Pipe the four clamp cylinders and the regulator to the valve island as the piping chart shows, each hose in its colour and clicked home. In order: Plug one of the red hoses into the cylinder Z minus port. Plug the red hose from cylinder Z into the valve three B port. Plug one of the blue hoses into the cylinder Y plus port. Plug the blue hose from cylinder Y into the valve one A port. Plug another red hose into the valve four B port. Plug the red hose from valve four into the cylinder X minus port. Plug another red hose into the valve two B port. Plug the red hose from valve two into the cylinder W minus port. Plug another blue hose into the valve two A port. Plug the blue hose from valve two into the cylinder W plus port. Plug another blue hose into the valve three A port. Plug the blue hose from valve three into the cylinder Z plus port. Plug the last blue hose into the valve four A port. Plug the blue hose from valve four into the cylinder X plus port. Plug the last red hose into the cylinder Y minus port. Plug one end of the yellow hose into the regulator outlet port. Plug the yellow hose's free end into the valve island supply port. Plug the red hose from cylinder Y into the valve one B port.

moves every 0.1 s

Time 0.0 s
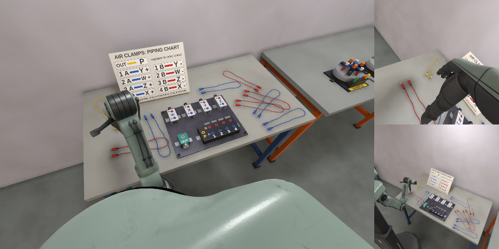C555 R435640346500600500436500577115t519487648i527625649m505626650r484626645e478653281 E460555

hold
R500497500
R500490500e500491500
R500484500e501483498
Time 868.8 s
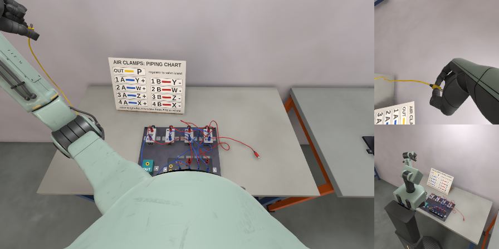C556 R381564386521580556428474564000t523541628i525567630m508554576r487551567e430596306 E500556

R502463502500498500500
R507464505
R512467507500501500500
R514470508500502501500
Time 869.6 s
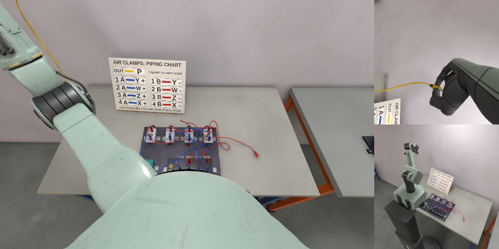C556 R390539391523580556430474566000t523541628i525567630m508554576r487551567e430575314 E500556

R510500502501502500500
R509507499500503500500
R509513496
R508519492500502500500
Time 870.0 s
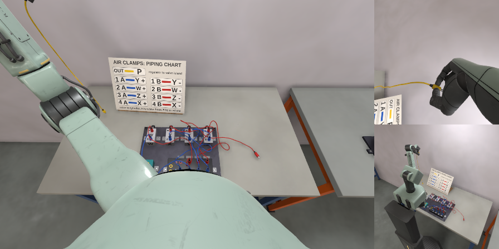C556 R394542391524580555431474568000t523541628i525567630m508554576r487551567e431579314 E500556

R507524490500503500500
R506528487
R504531485500502499500
R499533480
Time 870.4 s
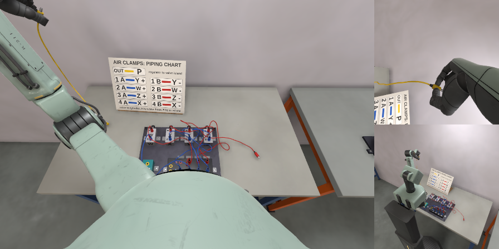C556 R397556384526579555434473570000t523541628i525567630m508554576r487551567e432592310 E500556

R494534473
R491535464
R488536458
R487537453
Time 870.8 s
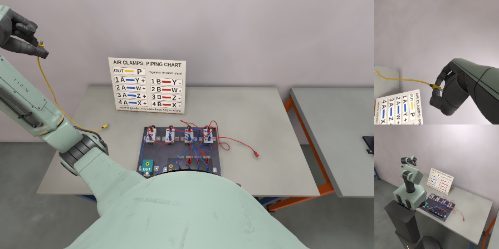C556 R393570370526579555434473570000t523541628i525567630m508554576r487551567e431608298 E500556

R487537452
R487536452
R488536452498500500500t503510495
R491536454497499500500
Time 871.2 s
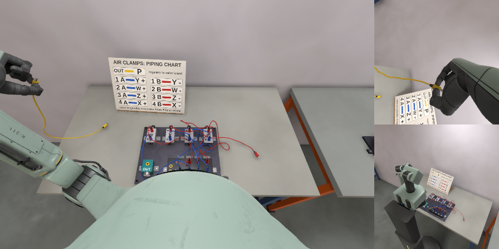C556 R387589346525580554434474570000t523541628i525567630m508554576r487551567e431623281 E500556

R496535457496498501500
R501535460494497502500
R506535464492497502500
R510535471491496502500
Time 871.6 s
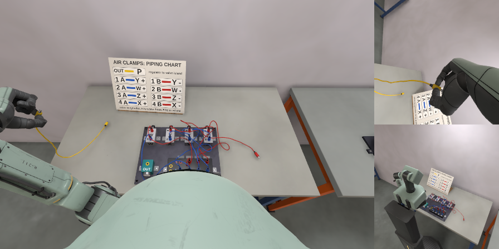C556 R388605329520585548431477569000t524541628i525567630m508554576r487551567e438634269 E500556

R513536478490496503500
R516537489490496503500
R518538500490496503500
R520538510490496503500
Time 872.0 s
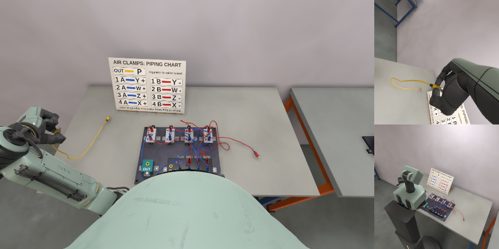C556 R395622325513592537427484567000t524541628i525567630m508554576r487551567e451645268 E500556

R522538518490496503500
R522539523491496503500
R521540526491496503500
R517540527492496503500
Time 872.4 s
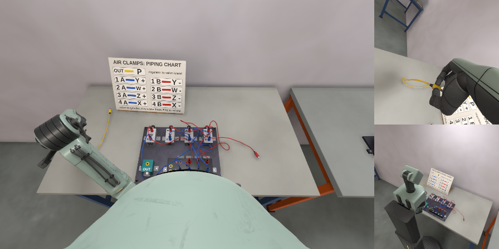C556 R404640335508597524424490564000t524541628i525567630m508554576r487551567e467652271 E500556

R513540529492497502500
R508541530493498502500
R504541532494498502500
R503542533494497502500
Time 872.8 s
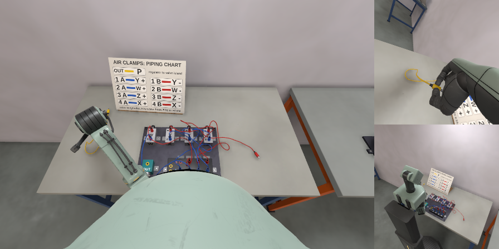C556 R407658348505599513421495562000t524541628i525568630m508554576r487551567e476654274 E500556

R502542534494497503500
R501542534495498502500
R501541533495498502500
R503539532496498502500
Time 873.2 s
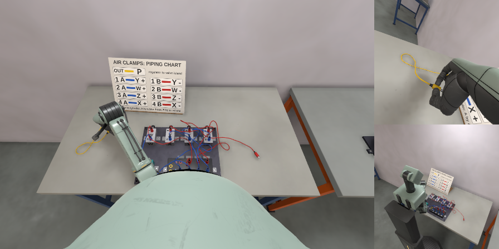C556 R408677362501600503419499559000t524541628i525568630m508554576r487551567e479653280 E500556

R505537531497499502500
R507534527498499501500
R509530524499499501500
R509525519
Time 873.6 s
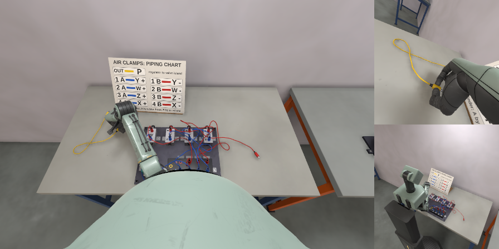C556 R411692374500600499418501558000t524541628i525568630m508554576r487551567e480650286 E500556

R508520514
R505516508
R503512505
R501507503
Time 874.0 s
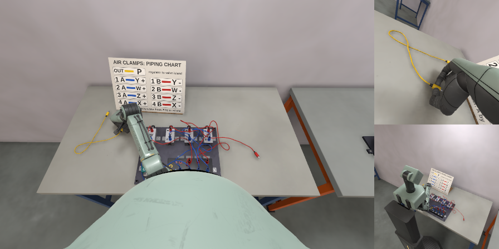C556 R413698377500600499418500558000t524541628i525568630m508554576r487551567e481649288 E500556

R500504501
hold
hold
hold
Rt501505498i500496498
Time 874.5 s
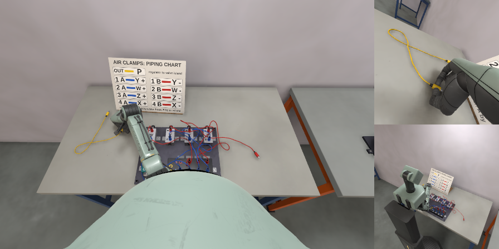C556 R413699377500600500418500558000t524541628i525568630m508554576r487551567e481649288 E500556

Rt501500500i500499500
Rt500499500i500501500
hold
Rt500499499i500501499
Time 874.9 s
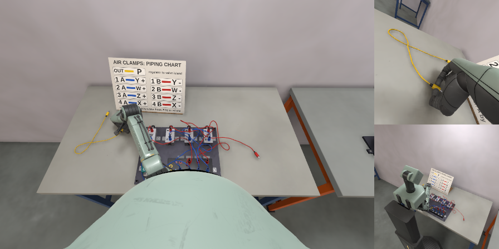C556 R413699377500600500418500558003t524540629i525569631m508554576r487551567e481650288 E500556

hold
Rt500495500i500505499m500500501r500500501
Rt499492500i499510500m500499506r500498506
Rt499494501m500500507r500497508
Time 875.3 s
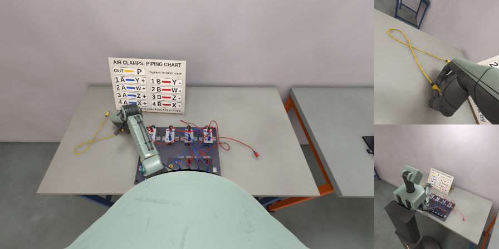C556 R413699377500600500418500558009t524535628i525574630m508554577r487551569e481650288 E500556

Ri499505501m500500507r500497508
Rt499501500i499501500m500500507r500499506
Rm500499506r500500504
Rm500499505r500500503
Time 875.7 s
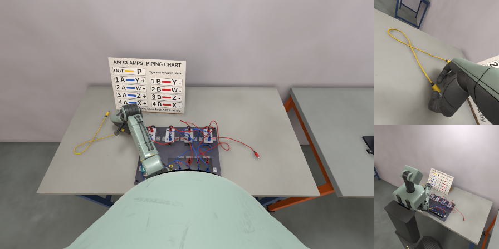C556 R413699377500600500418500558013t522534628i524579630m508553587r487548578e481649288 E500556

hold
Rr500500501
hold
R501497500
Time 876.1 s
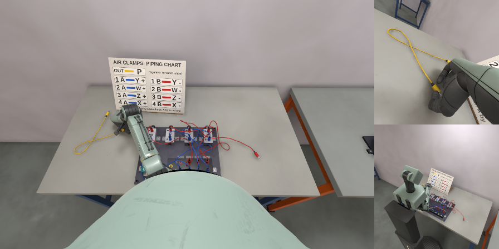C556 R413699377500600500418500558013t522534628i523579630m508553589r487548580e481649288 E500556

R501492500
R501486501
R503480504
R505475507
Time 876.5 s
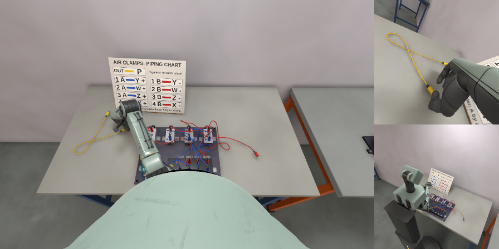C556 R414692379500600500418500558013t522534628i523579630m508553589r487548580e481649289 E500556

R506475509
R505479508
R504485506
R503491504
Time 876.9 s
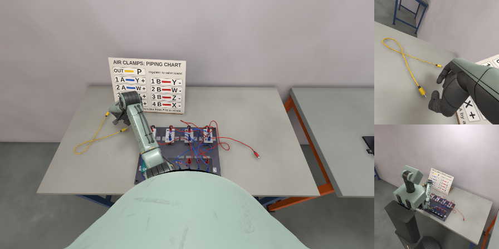C556 R417683382500600500418500558013t522534628i523579630m508553589r487548580e480647293 E500556

hold
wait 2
Rt500499502i499502503
Rt500492510i497511512
Rt500475520i496528519
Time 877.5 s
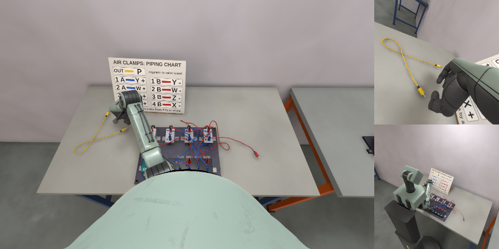C556 R417683382500600500418500558016t522532631i522582635m508553589r487548580e480647293 E500556

Rt500465519i497537515
Rt498464509i499532505
hold
Rt498488497i501507498
